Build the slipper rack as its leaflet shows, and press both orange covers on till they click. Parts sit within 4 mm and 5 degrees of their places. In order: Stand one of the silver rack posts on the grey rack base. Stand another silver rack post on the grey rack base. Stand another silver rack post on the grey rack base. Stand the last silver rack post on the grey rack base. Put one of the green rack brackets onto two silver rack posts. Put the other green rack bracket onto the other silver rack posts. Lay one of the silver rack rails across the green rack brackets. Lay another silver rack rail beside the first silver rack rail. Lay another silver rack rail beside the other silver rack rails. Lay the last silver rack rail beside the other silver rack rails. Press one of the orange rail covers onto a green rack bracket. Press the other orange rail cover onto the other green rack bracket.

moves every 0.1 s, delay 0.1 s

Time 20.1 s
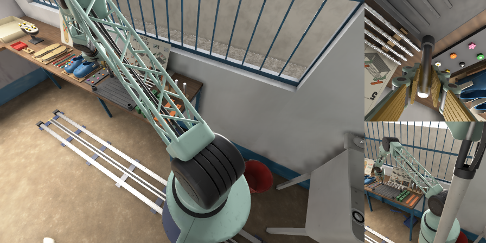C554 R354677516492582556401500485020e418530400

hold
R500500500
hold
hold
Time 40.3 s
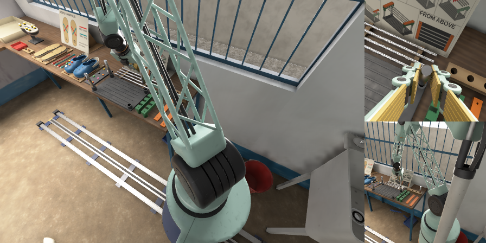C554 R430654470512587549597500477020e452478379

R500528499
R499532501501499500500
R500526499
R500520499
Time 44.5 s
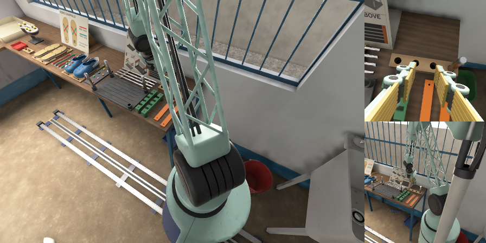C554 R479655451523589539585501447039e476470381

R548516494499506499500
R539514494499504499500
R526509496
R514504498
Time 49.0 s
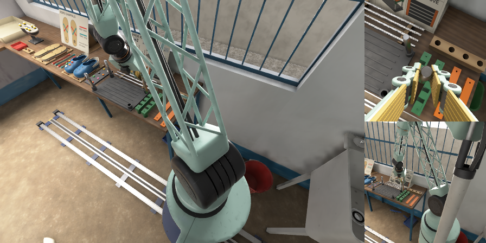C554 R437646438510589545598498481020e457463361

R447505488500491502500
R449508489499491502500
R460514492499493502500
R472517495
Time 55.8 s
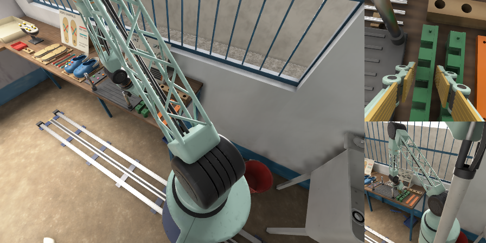C554 R435696444523591536585499448042e432504392

R500502500
hold
hold
R500500500500500500460
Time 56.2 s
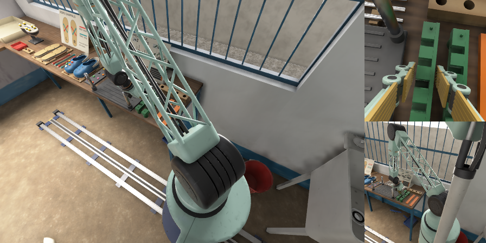C554 R435698444522591536585500448042e431506394

R500500500500500500460
R500500500500500500460
hold
R500500500500500500466
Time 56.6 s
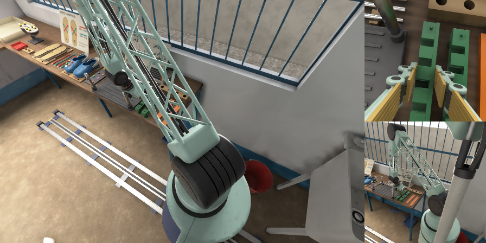C554 R435698444522591536585500448033e431506393

hold
R500498500
R500488500
R500475500
R499460500
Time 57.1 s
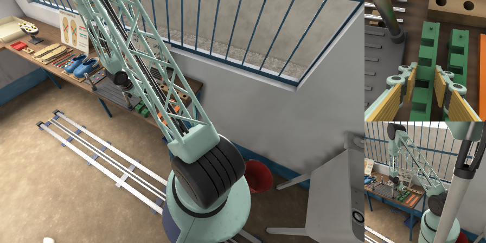C554 R435695444522591536586500448033e433501391

R499451501
R498446500
R496446501
R493447503
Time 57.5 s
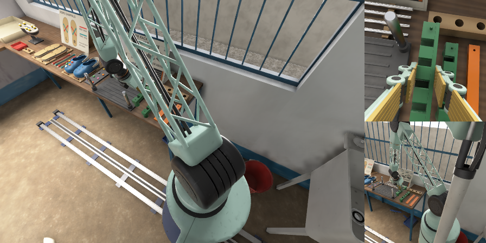C554 R434673444521591537586501448033e442484379

R489450504
R484459506
R479470508
R472484512
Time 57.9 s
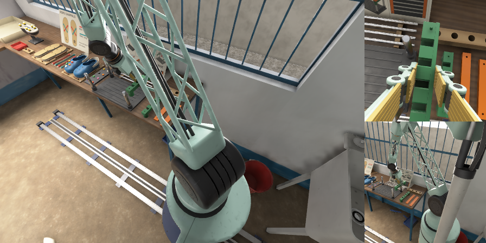C554 R429654446522591536585500448033e446474370

R470495513
R478502510
R489505505
R497505501
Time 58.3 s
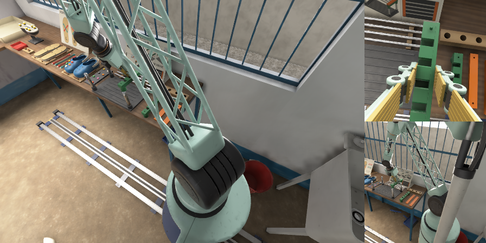C554 R419652450524591535585498447033e441477370

R499505501
hold
hold
hold
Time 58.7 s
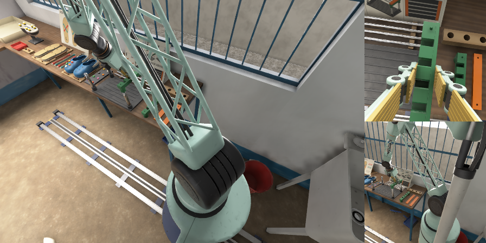C554 R418654451522591536585500448033e441478371

R501504499
R501510498
R500513499
R499512500
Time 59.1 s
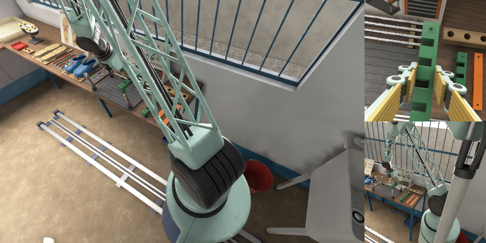C554 R419657450522591536585500448033e440480372

R500511500
R500512500
R500511500
R500509500
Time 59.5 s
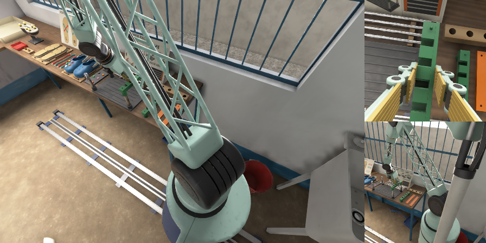C554 R418662450522591536585500448033e437483375

R500505499
hold
R500503500500500500500
hold
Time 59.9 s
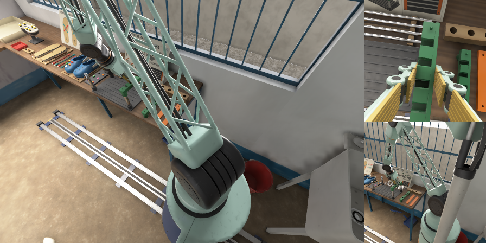C554 R418663450522591536585500448033e437483375

hold
R500500500
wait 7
R500500500500500500510
hold
hold
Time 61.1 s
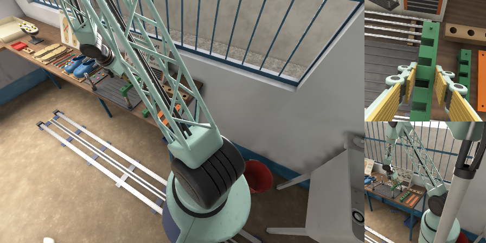C554 R418663450522591536585500448041e437483375

hold
hold
R500493500
R501482500
R503473499501507503500
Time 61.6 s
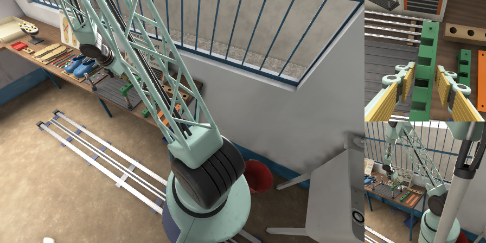C554 R418661450522590536585500448043e439481373

R506470498502519507500
R509477497501524508500
R511488496500523507500
R513499495500525507500
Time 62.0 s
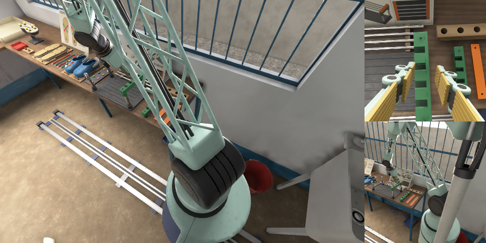C554 R421650449522592533569509428043e445475370

R516505493499530507500
R518507492498535508500
R517510493497537508500
R515511494497537507500
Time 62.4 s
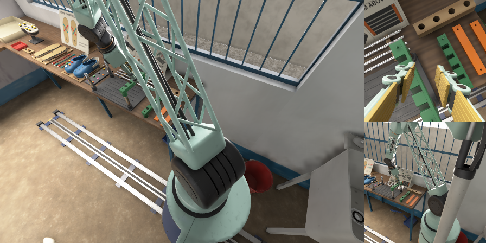C554 R427651446524594523535514407043e448475372

R513511494497536507500
R513511494497536506500
R513511495496536506500
R512512495495537505500
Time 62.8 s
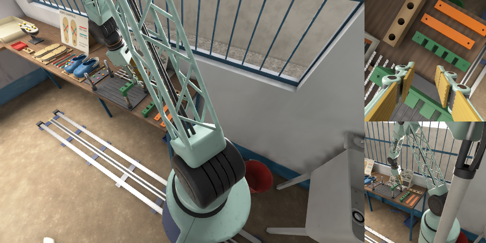C554 R433656444522597508480512403043e452478379

R513512495495537505500
R512511495495537505500
R511512495494536504500
R511512495493536504500
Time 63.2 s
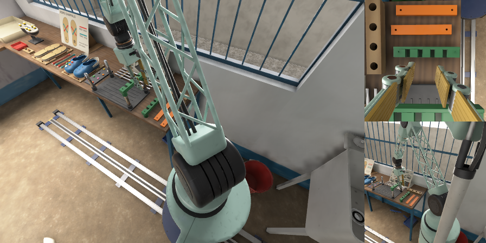C554 R439661441514599490426503432043e460483390

R511513495493536503500
R511514496492536503500
R510515496491536502500
R510516496490536502500
